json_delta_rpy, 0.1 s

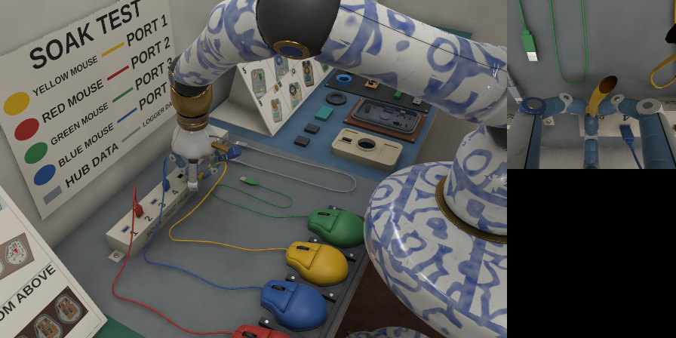R 584 50 40, 5 -1 -100, 51 86 1, 11, tips 0 -15 132, 12 9 133, -8 4 129. Base. Camera 131 616 675, 37 -66 -65, -87 -49 0

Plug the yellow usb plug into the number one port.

{"arm": {"position": {"x": 2.8, "y": 0.3, "z": 2.2}, "index": {"index_x": 1.6, "index_y": 0.6, "index_z": 0.4}, "middle": {"middle_x": -1.3, "middle_y": 1.3, "middle_z": 1.2}}}
